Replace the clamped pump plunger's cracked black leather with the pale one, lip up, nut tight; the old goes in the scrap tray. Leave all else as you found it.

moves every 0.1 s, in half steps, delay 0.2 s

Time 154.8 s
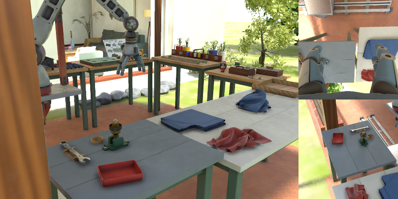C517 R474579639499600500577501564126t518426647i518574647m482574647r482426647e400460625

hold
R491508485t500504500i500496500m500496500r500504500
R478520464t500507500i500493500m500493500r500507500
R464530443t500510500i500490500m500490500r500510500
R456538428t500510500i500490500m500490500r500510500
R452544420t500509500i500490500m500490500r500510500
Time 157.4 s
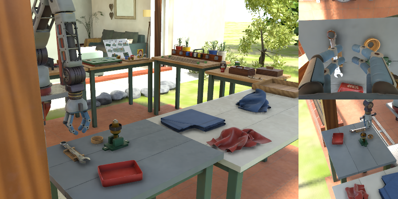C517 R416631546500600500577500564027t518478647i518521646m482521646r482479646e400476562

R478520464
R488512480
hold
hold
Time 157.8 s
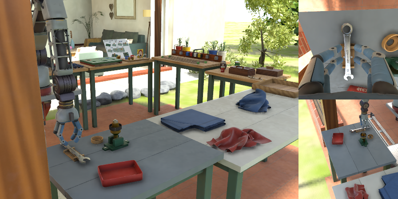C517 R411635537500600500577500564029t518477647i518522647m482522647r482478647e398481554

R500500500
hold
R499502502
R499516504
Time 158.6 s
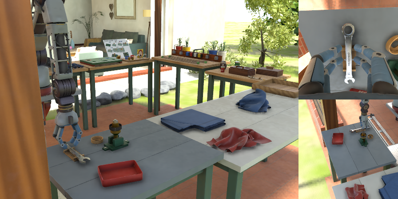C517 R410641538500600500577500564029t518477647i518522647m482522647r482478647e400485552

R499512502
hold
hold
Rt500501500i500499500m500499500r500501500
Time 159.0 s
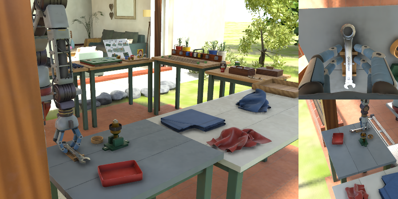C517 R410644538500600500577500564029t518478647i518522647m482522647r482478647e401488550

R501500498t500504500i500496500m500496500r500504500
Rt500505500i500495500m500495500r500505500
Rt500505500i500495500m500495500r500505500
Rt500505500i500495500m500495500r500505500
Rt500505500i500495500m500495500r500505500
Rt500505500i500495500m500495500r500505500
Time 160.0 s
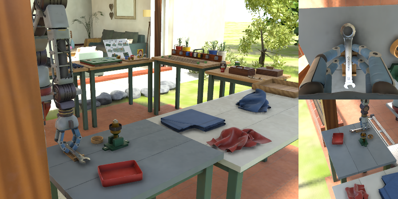C517 R410644538500600500577500564014t518485647i518515647m482515647r482485647e401488550

Ri500470484m500470484
Rr500529485
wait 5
R502468501
R505436507500502500500
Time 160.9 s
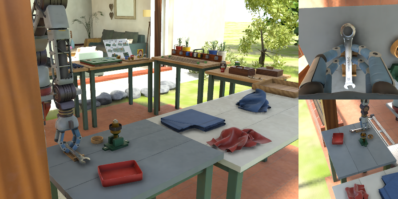C517 R410644538500600500577500564012t518487646i518515646m482515646r482486646e401488550

R514418527500506500500
R526418547500508500500
R538432570500510500500
R547450582501512498500
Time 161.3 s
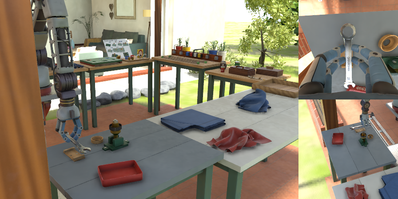C517 R413629543500600500579501561012t518487646i518515646m482515646r482486646e397474562

R552462589501512498500
R549464592501512498500
R552466591500512500500
R551464593500512500500
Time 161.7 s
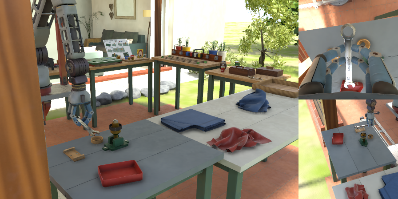C517 R425618564500600500585500552012t518487646i518515646m482515646r482486646e400467579

R552464591501512498500
R550468590501512498500
R546486579501510498500
R537508566501506498500
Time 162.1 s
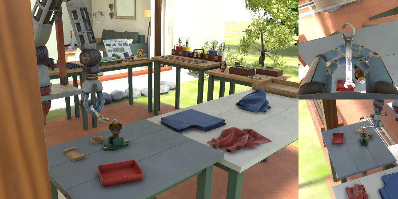C517 R434612581500600500589501545012t518487646i518515646m482515646r482486646e401462595

R522524539501504498500
R510528516
R503520503500502500500
hold
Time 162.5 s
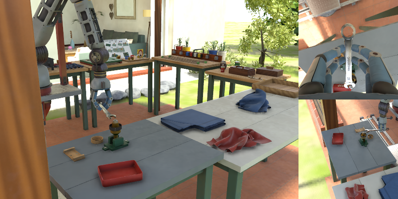C517 R440616591500600500591500542012t518487646i518515646m482515646r482486646e407465600

hold
R498498499
hold
hold
R503500497
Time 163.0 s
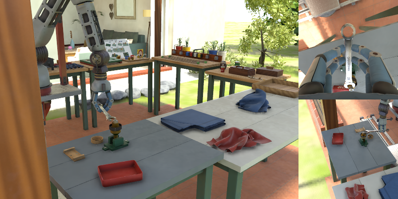C517 R440617591500600500591500542012t518487646i518515646m482515646r482486646e408465600

R505498494
R506498492
R508498491
R508500491
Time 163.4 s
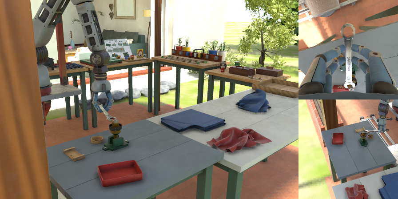C517 R441616590500600500591500542012t518487646i518515646m482515646r482486646e408465599

R508500491
R508500491
R508500491
R506498492
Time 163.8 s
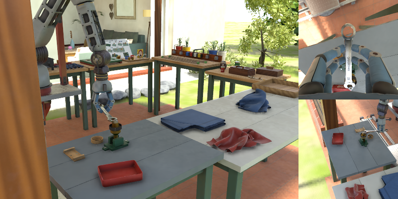C517 R442617588500600500591500542012t518487646i518515646m482515646r482486646e409466598

R506498489
R506498489
R508500491
R506498492
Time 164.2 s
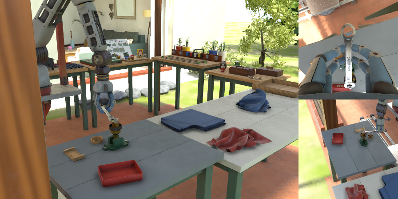C517 R443617586500600500591500542012t518487646i518515646m482515646r482486646e409467597

R505498494
hold
hold
hold
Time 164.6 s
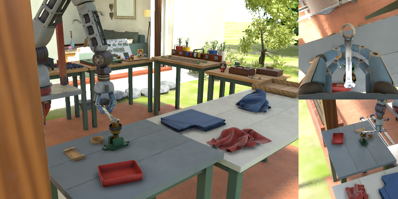C517 R445617584500600500591500542012t519487646i518515646m482515646r482486646e409467596

R475500483498476499500
R450500467498452499500
R444498455500444500500
R448498450500444500500
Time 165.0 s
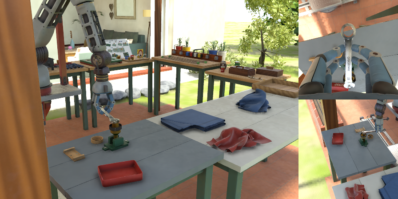C517 R439617581500600500582500557012t519487646i518515646m482515646r482486646e407466594

R453500444498444499500
R460500439497442500500
R468498435497442500500
R474498437498448499500
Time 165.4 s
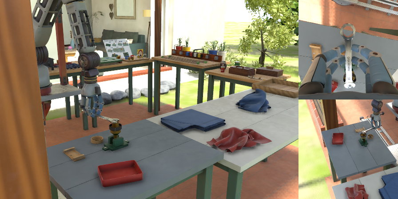C517 R429617570500600500553500585012t519487646i518515646m482515646r482486646e402465586

R484498459498466499500
R495500483
hold
hold
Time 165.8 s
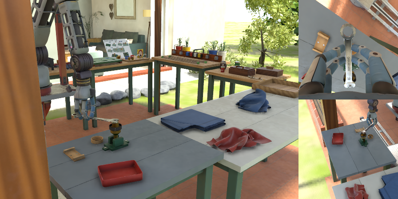C517 R425617562500600500529500596012t519486646i518515646m482515646r482486646e399465581

R492498501
R480498499
R465496502
R460492501500502500500
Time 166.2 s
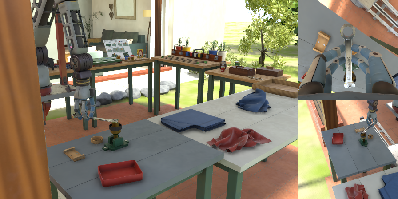C517 R423617562500600500529500596012t518486646i518515646m482515646r482486646e398465581

R471472494500506500500
R484454485500512500500
R484456459500520500500
R478476428500526500500
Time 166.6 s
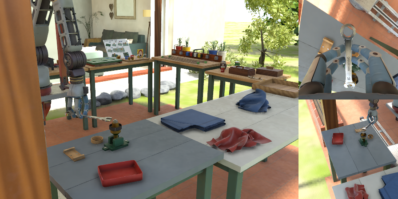C517 R417611561500600500534500594012t518486646i518515646m482515646r482486646e390460583

R476506416500530500500
R475532420500532500500
R481562435500532500500
R485580455497532500500
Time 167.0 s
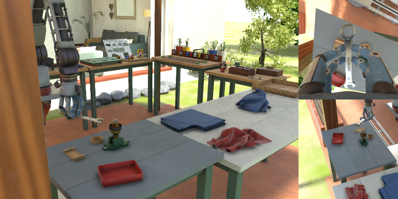C517 R412612545500600501553499585012t518486646i518515646m482515646r482486646e387463574

R492590475497532500500
R496592489500530500500
R498586496500524500500
R500576500498518499500
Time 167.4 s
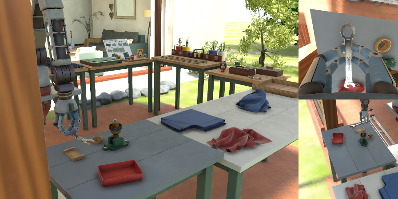C517 R410630538500600501571500570012t518486646i518515646m482515646r482486646e395476558

R500556503498510499500
R500536500
R500516500
hold
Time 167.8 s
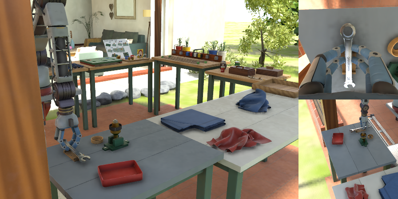C517 R410643538500600500577500564012t518486646i518515646m482515646r482486646e401487550

hold
R500500500
Rt500515494i500477489m500477489r500522490
Rt500505498i500492497m500492497r500508497
Rt500499500i500500501m500500501r500500501
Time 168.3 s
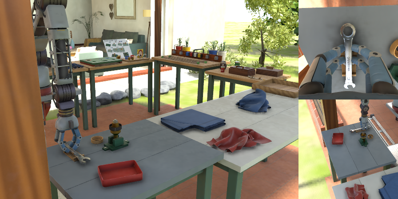C517 R410644538500600500577500564012t518486646i518515646m482515646r482486646e401488549

Ri500501500m500501500r500499500
hold
Rt500500499i500500499m500500499r500500499
Rt500498499i500502499m500502499r500498499
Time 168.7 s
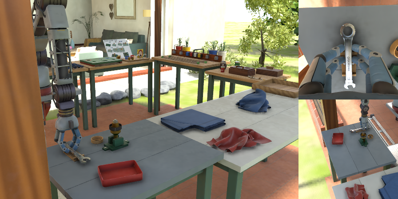C517 R410644538500600500577500564017t518484646i518517647m482517647r482483647e401488550

Rt500494500i500505500m500505500r500494500
Rt500494500i500506500m500505500r500494500
Ri500504500r500496500
Rt500499500i500501500r500499500
hold
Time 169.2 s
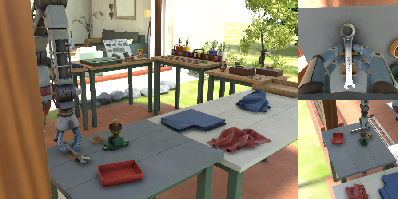C517 R410644538500600500577500564027t518479646i518522647m482521647r482478646e401488550

hold
R502470501500520500500t500499500i500501500
R507438504500544500500i500501500r500499500
R524426509500574500500
R543434514500596500500
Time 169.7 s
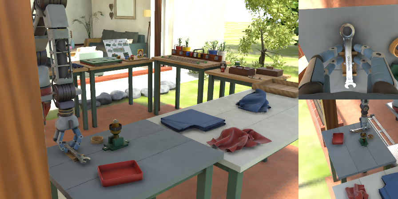C517 R410639538500600500583500556028t518478646i518522646m482522647r482478646e399482554

R553446520501608498500
R556456520501610498500
R556464520503610500500
R555466521503610500500
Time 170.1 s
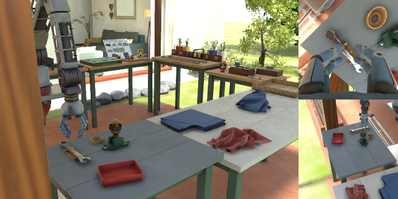C517 R420626541500600500599500488029t518477646i518523646m482522647r482477646e399473565

R555466519500610500500
R552466519500610500500
R552466519501610498500
R552466519501610498500
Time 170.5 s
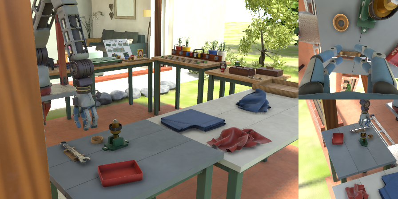C517 R433618546500600500552500414030t518477646i518523646m482522647r482477646e401470573

R553466520500610500500
R553466520500610500500
R556464520501612498500
R559464522501610498500
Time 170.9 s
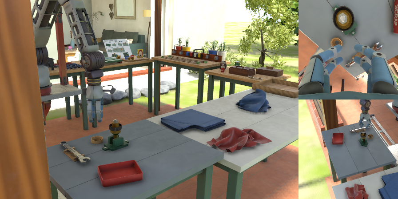C517 R443611550500600500483500401030t518477646i518523646m482522647r482477646e402468580

R561478524500604500500
R559496522500594500500
R540516514501572498500
R516524505501546498500
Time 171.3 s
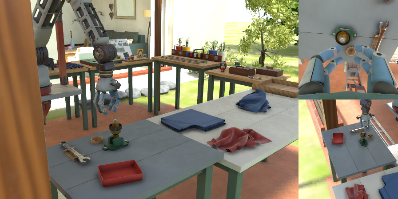C517 R455605554500600500418500442030t518477646i518523646m482522647r482477646e406469584

R503518500500522500500
R500508500
hold
hold
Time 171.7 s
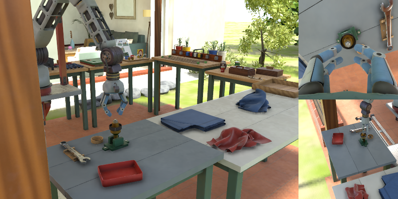C517 R459609556500600500405500469030t518477646i518523646m482522647r482477646e409471583

R500512500
R499526502500498500500
R499532502
R499528502500498500500
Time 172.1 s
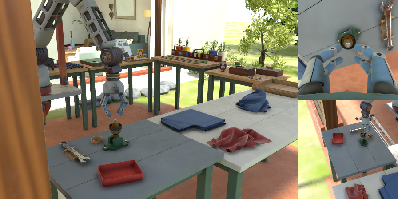C517 R459611556500600500405500468030t518477646i518523646m482522647r482477646e411472582

R500520500
R500514500
hold
hold
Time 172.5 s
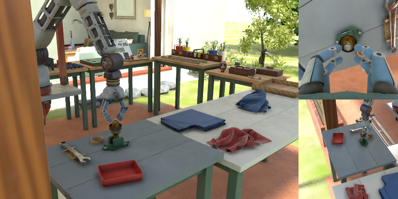C517 R459617556500600500406500467030t518477646i518523646m482522647r482477646e413475581

hold
R500500500500496500500t500502500i500497500m500497500r500503500
R498500499500484500500t500506500i500493500m500493500r500507500
R493500496500446500500t500509500i500490500m500490500r500510500
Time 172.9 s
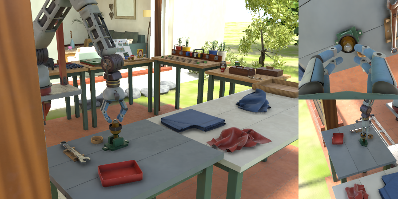C517 R459617556500600500406500466029t518478646i518523646m482522647r482477646e413475581

R488500493500408500500t500505501i500496500m500499500r500504500
R486498489500388500500t500503499i500494498m500494498r500506498
R489500486500384500500t500506497i500488495m500489496r500510496
R493500484500384500500t500510495i500482492m500484493r500515493
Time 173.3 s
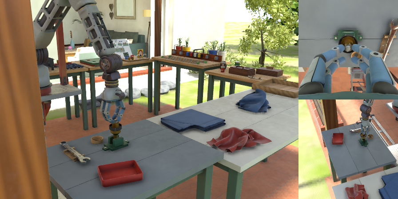C517 R457617554500600500440500420018t519483647i518518647m482516646r482485646e412475580

R497500482500382500500t500511496i500484494r500511495
R501500483500382500500t500511496i500484494m500492497r500508497
R504502483500384500500
R508502484500384500500
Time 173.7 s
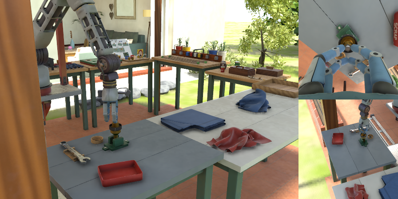C517 R456616551500600500522500402013t519485645i518514645m482506642r482494642e411475578

R511502486497382500500
R514502489497382500500
R516502493500384500500
R518502497500384500500t500507497i500489496m500496498r500503498
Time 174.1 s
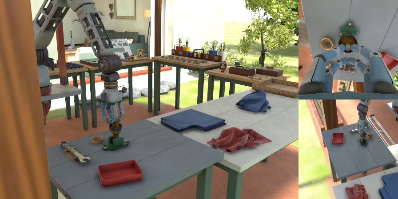C517 R458616548500600500588500453013t519485646i518514646m482506643r482494643e412476577

R518502500499382502500t500504499i500494499m500501501r500498501
R517502504497382500500
R516502508498384499500
R514502511500384500500t499505498i500491497m500499499r500502499
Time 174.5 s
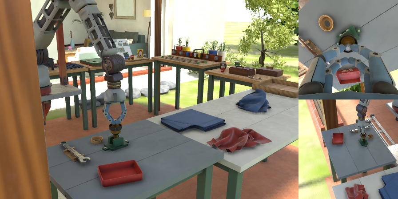C517 R462616547500600500593500537014t519485646i518515646m482507644r482492644e414478577

R513502513499382502500t499506497i500490496m500497498r500503498
R510502516497382500500t499508497i501487496m500495498r500506498
R506502518498382499500t500509497i501486495m500494498r500506498
R500502518500384500500
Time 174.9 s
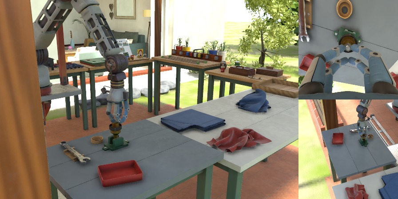C517 R465616550500600500532500595013t518485645i518515646m482506643r482493643e415478579

R498504519500384500500
R493504518500382500500
R490504515500390500500t500507497i500488495m500496498r500504498
R492504509500432500500
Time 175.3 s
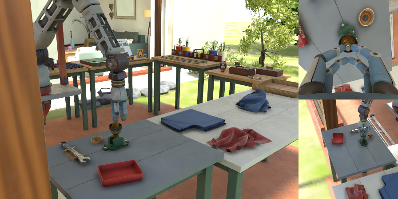C517 R464616554500600500449500586013t519486646i518515646m482506644r482493643e415477580

R497504503500474500500
hold
hold
R500500500500500500500
